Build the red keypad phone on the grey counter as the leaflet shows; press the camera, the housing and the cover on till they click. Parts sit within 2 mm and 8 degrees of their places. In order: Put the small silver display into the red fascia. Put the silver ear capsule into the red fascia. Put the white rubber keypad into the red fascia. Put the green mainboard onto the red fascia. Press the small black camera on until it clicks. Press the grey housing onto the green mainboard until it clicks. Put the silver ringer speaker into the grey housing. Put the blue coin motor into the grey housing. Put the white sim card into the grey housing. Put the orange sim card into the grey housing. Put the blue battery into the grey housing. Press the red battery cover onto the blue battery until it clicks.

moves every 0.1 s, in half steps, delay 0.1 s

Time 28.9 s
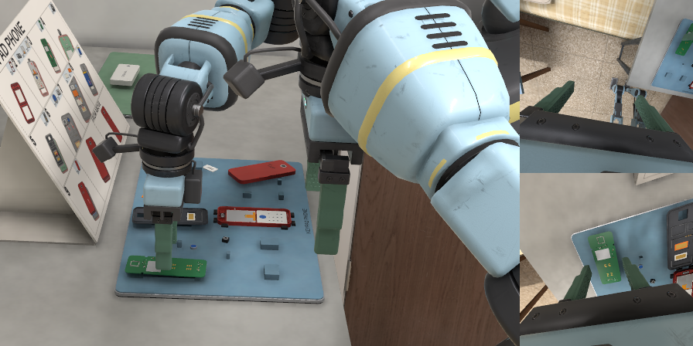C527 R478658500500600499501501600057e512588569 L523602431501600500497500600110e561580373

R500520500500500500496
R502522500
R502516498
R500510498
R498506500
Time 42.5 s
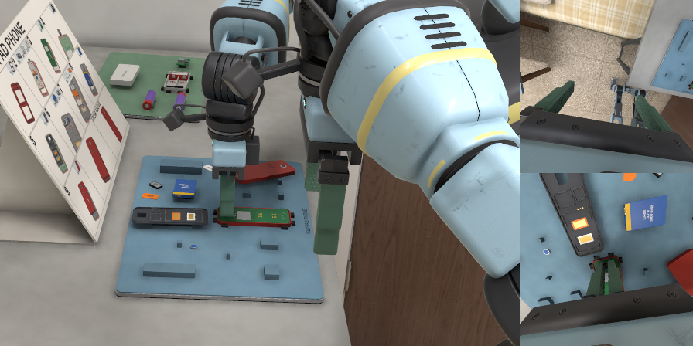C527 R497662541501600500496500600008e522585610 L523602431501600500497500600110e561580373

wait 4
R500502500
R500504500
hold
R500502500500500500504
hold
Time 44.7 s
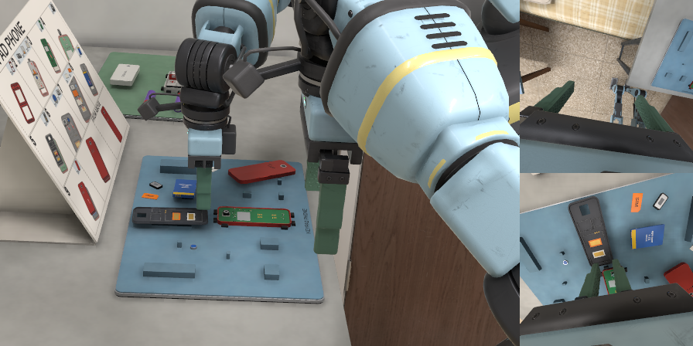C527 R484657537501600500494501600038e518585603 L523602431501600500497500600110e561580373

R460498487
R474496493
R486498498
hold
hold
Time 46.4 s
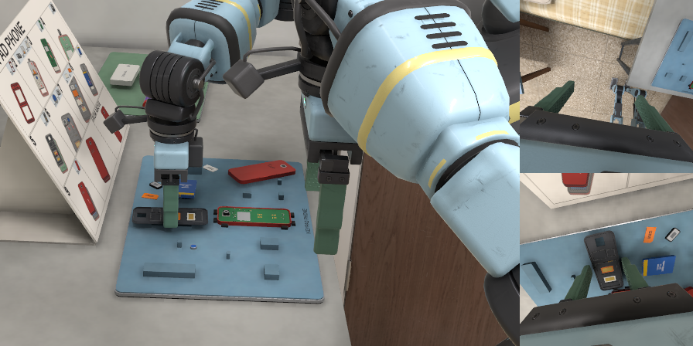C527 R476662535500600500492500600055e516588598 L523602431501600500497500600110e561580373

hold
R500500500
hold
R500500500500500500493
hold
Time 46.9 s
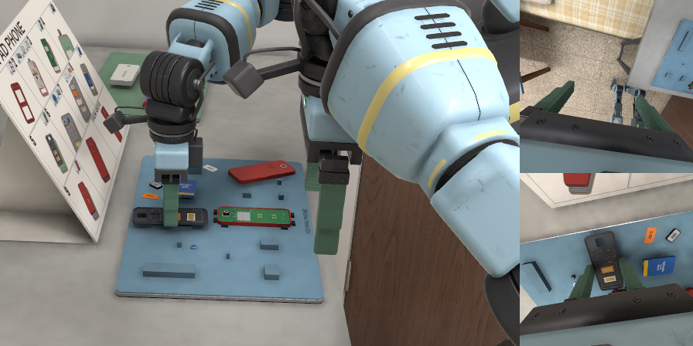C527 R476662535500600500491500600044e516588598 L523602431501600500497500600110e561580373

hold
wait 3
R500496500
R500492500
R500486500
R500482500
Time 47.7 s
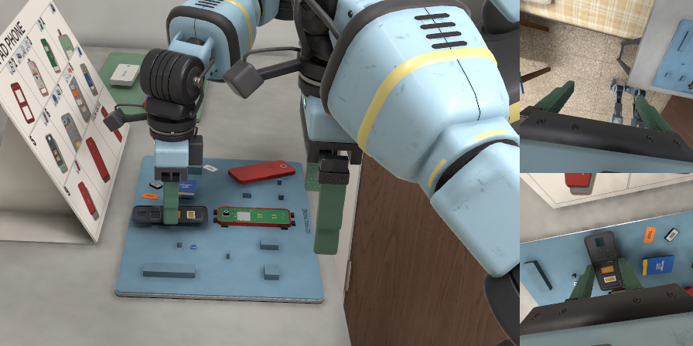C527 R476660535500600500491500600044e516587598 L523602431501600500497500600110e561580373

R506484502
R518490505500502500500
R534496509
R552498512500502500500
R568500514500502498500
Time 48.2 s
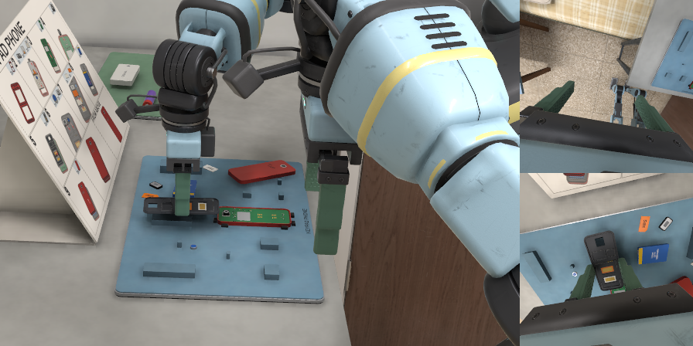C527 R484658536499600499493501600044e519584603 L523602431501600501497500600110e561580373

R580500516500504498500e521488541
R583502519e521482535
R580502516500502500500e519488531
R562506514500502498500
R544512509500502498500
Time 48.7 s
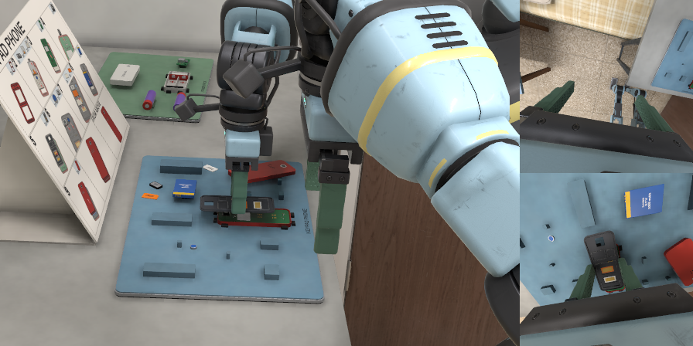C527 R504659540500600499495501600044e524582612 L523602431501600501497499600110e561580373

R524510505
R512506502
hold
R500502500
hold
hold
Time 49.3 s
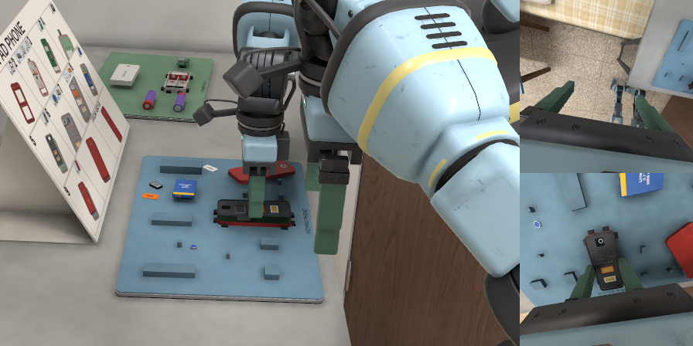C527 R508660541500600499496501600044e524583613 L523602431501600500497500600110e561580373

hold
R500506500
R502514500500502500500
R502514500
R500510500
R500508500
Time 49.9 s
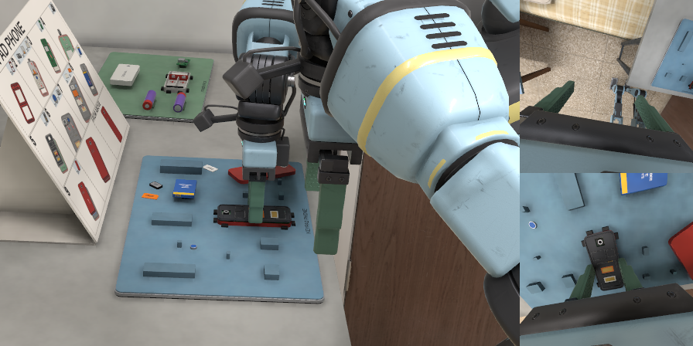C527 R508663541500600499497501600044e524584613 L523602431501600500497500600110e561580373

R500508500
R500510500
R500512500
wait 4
R500504500
R500498500
R500496500
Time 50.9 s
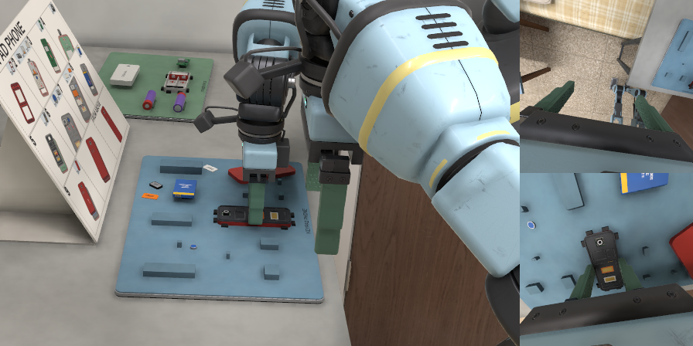C527 R508663541500600499497501600044e524584613 L523602431501600500497500600110e561580373

R500494500
hold
hold
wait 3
R500502500
R500506500
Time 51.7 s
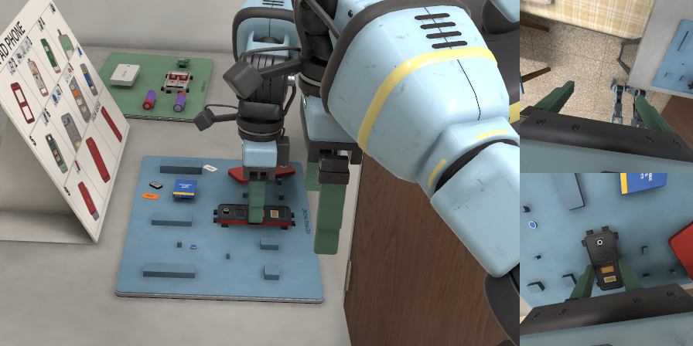C527 R508662541500600499497501600044e524584613 L523602431501600500497500600110e561580373

hold
R500500500500500500514
R500500500500500500505
hold
hold
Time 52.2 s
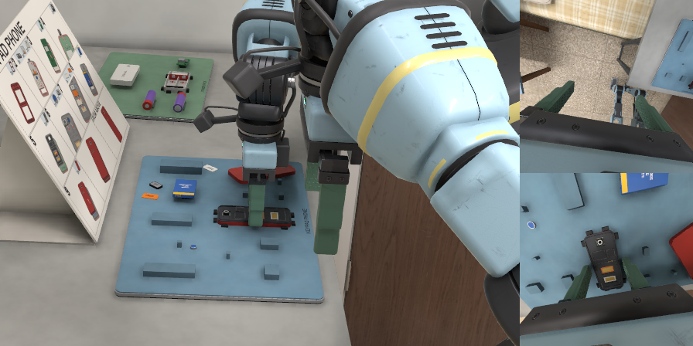C527 R508663541500600499497501600049e524584613 L523602431501600500497500600110e561580373

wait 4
R500492500
R498484500
R492480504500496500500
R484480509500490500500
R467486517500480500500e508490510
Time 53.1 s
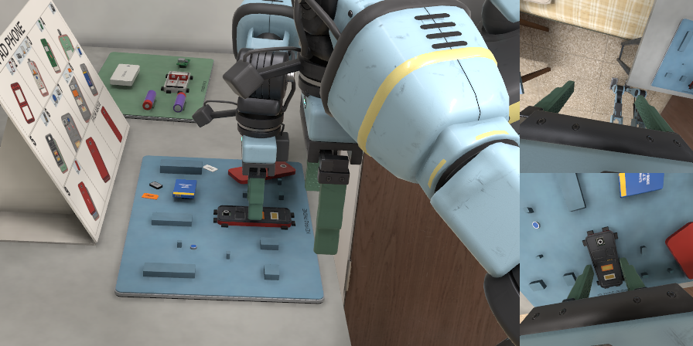C527 R507660542500600500494500600049e525583614 L523602431501600500497500600110e561580373

R451492526500470500485
R433496536500460500500
R421500542500452500500
R412500547500448500500
R412500547500446502500
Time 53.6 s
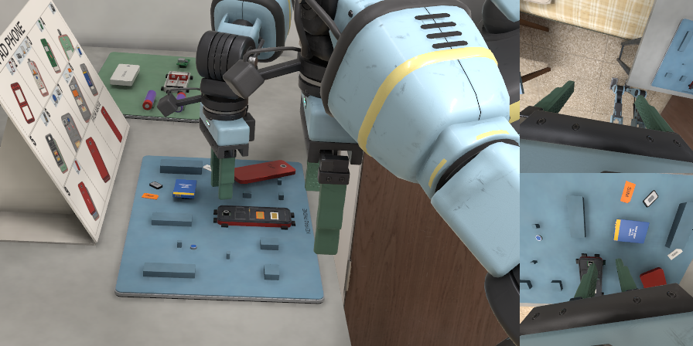C527 R490658551500600500460501592034e526585617 L523602431501600500497500600110e561580373

R417500545500448502500
R427502540500454502500e492506490
R441506530500464502500
R457508521500474500500
R476508513500484500500
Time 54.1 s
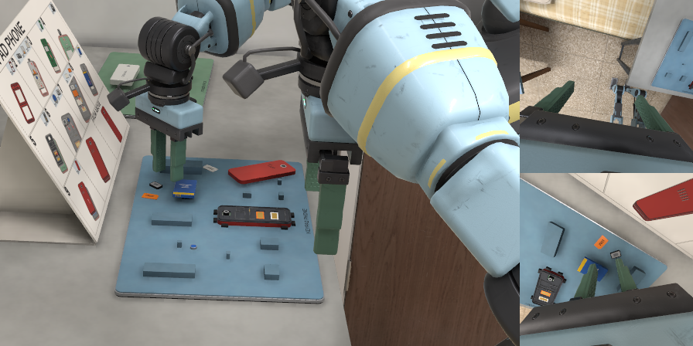C527 R470659562500600500426500567034e524588615 L523602431501600500497500600110e561580373

R488506506500492502500
hold
R500500500
hold
hold
hold
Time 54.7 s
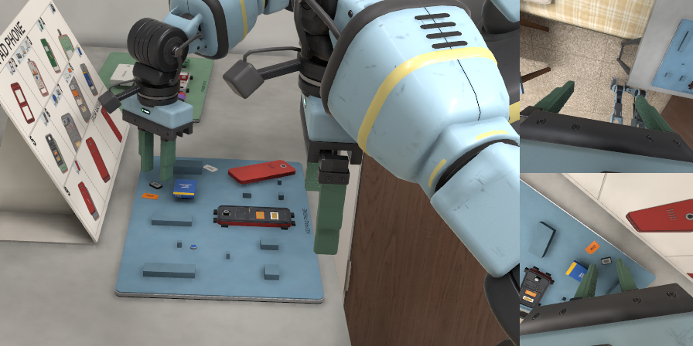C527 R467660563499600500423500563034e524589614 L523602431501600500497500600110e561580373

R500512500502500500497
R500522500502498500496
R500522500
R500516500
R500510500
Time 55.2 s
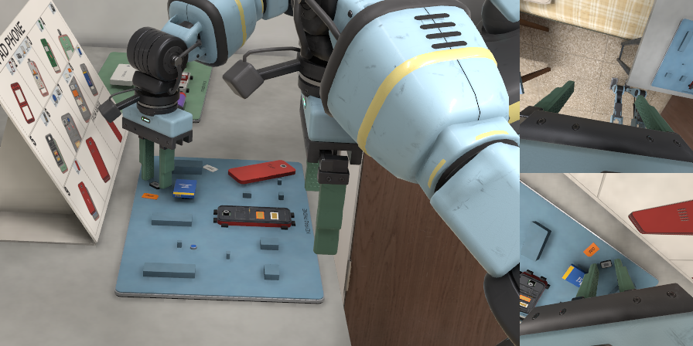C527 R467664563499600500422499563030e523591614 L523602431501600500497500600110e561580373

R500506500
hold
hold
R500500500500500498497
R500500500500500498496
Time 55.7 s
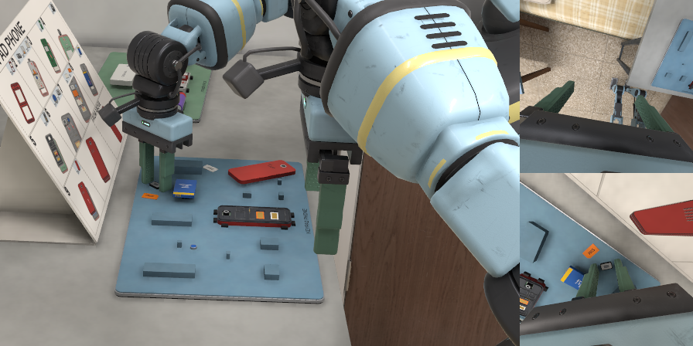C527 R467665563500600500422499563029e523591614 L523602431501600500497500600110e561580373

R500500500500500500500
R500500500500500500497
hold
R500500500500500500497
hold
